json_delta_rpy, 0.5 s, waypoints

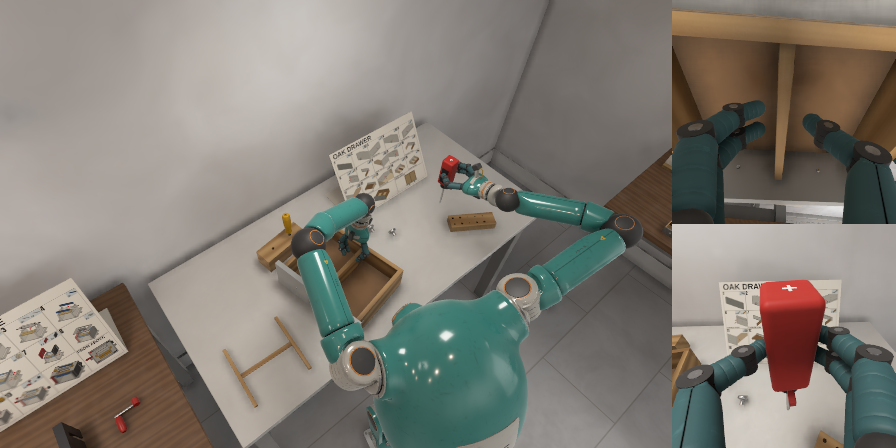R 550 -328 335, 92 26 -29, 28 -96 3, 34, tips 0 -21 142, 12 30 148, -12 30 148. L 499 45 123, -11 20 -97, -88 -48 0, 35, tips 0 27 145, 12 -26 147, -12 -26 146. Base. Camera -249 390 1403, 56 -21 -80, -38 -93 -2

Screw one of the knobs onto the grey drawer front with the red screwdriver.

{"right": {"position": {"x": -0.3, "y": 0.2, "z": 0.8}, "grip": 0.16, "thumb": {"thumb_x": 0.0, "thumb_y": 39.2, "thumb_z": -26.4}, "index": {"index_x": 0.0, "index_y": -40.0, "index_z": -16.1}, "middle": {"middle_x": 0.0, "middle_y": -38.9, "middle_z": -15.4}}, "left": {"position": {"x": 0.2, "y": 0.1, "z": 13.3}, "rotation": {"roll": 0.0, "pitch": 0.1, "yaw": 0.0}, "thumb": {"thumb_x": 0.0, "thumb_y": 0.1, "thumb_z": 0.0}, "index": {"index_x": 0.0, "index_y": -0.1, "index_z": -0.1}, "middle": {"middle_x": 0.0, "middle_y": 0.3, "middle_z": -0.1}}, "base": {"forward": 0.0, "left": 0.1, "turn_left": 0.0}}
